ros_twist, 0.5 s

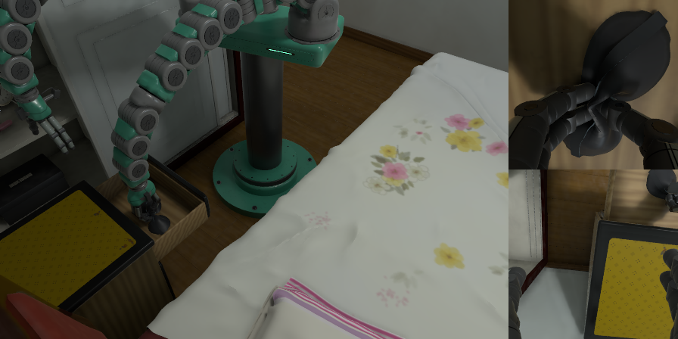R 747 -328 313, 0 -1 -100, 11 99 -1, 126, tips 0 -75 146, 12 74 147, -12 74 147. L 698 -93 20, 0 0 -100, -97 26 0, 0, tips 0 10 146, 12 -6 147, -12 -6 146. Camera 1240 606 1037, -61 -33 -72, -44 90 -4

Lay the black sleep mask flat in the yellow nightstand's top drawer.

right_twist: {linear: {x: 0.000, y: 0.000, z: 0.000}, angular: {x: 0.00, y: 0.00, z: 0.00}}
right_gripper: {position: 0.126}
right_thumb: {thumb_x: 0.000, thumb_y: 0.000, thumb_z: 0.000}
right_index: {index_x: 0.000, index_y: 0.000, index_z: 0.000}
right_middle: {middle_x: 0.000, middle_y: 0.000, middle_z: 0.000}
left_twist: {linear: {x: 0.000, y: 0.000, z: 0.000}, angular: {x: 0.00, y: 0.00, z: 0.00}}
left_gripper: {position: 0.054}
left_thumb: {thumb_x: 0.000, thumb_y: 0.064, thumb_z: 0.007}
left_index: {index_x: 0.000, index_y: -0.072, index_z: 0.006}
left_middle: {middle_x: 0.000, middle_y: -0.074, middle_z: 0.003}
